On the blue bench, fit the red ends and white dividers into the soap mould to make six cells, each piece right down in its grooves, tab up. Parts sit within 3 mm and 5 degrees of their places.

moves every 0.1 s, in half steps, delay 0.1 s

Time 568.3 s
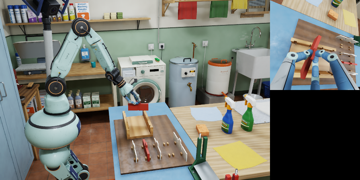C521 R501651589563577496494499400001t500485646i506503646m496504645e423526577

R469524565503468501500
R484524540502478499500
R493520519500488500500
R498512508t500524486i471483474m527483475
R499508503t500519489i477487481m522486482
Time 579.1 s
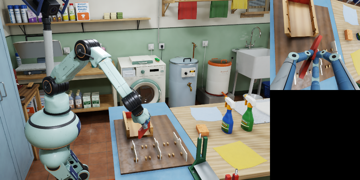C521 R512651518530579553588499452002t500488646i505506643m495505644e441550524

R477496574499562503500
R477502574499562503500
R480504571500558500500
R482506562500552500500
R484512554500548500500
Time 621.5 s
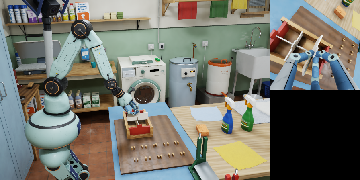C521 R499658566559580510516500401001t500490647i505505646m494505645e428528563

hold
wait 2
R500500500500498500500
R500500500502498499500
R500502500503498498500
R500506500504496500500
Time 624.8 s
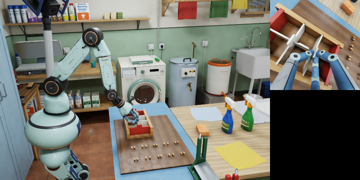C521 R499673566560579514519503402001t500490647i505505646m494505645e443539561

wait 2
R500500500t500510495i489493493m511493493
R499498498t500501500i499500500m501500500
R499496498t500498500i502501500m498501500
R496494498t500496500i503502500m497502500
R492490495t500490499i510505500m491504500
R489486493t500481499i517508500m484508501
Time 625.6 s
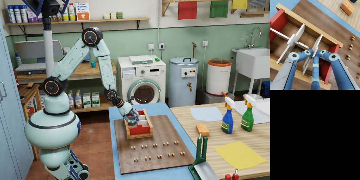C521 R499672565560579514519503402008t500485647i508507646m492507646e442538561

R490484495t500487499m485507500
R492482495m490505500
R489472490
R489460481
R493450469i501500500
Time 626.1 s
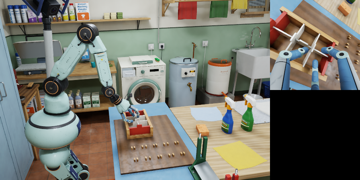C521 R496666563560579514519503402041t500471646i524515647m476515646e436534560

R499446459
R505444450
R509446445
R510450447
R506460456
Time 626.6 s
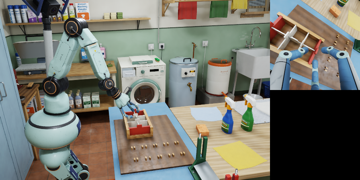C521 R496651550560579514519503402042t500471646i525515647m475515646e422525556

R506470468
R503484482
R502492492
hold
hold
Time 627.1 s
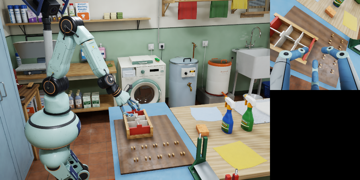C521 R497645544560579513519503402042t500471646i525515647m475515646e417523554

hold
hold
hold
hold
hold
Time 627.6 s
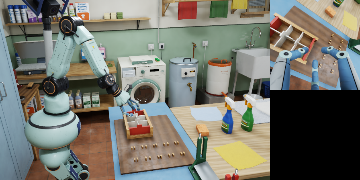C521 R497645544560579513519503402042t500471646i525515647m475515646e417523554

hold
hold
hold
hold
hold
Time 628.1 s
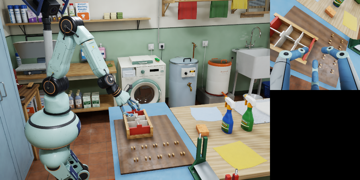C521 R497645544560579513519503402042t500471646i525515647m475515646e417523554

done
